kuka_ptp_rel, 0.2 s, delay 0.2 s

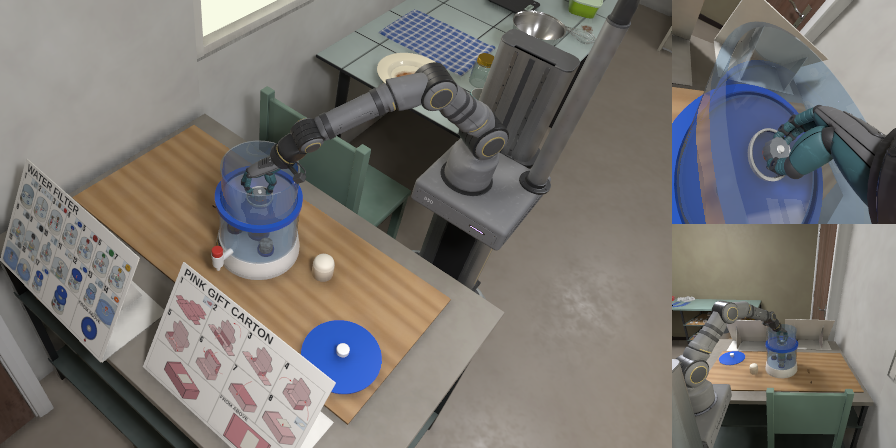R joints 32 40 -2 75 -19 31 33, 544 -344 227, 0 0 -100, 61 -79 0, 24, tips 10 20 104, 21 55 105, 6 57 105. Torso joints 578. Base. Camera 1317 350 1317, -57 -34 -75, -61 78 11

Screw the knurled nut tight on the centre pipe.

GRIP(8.9)
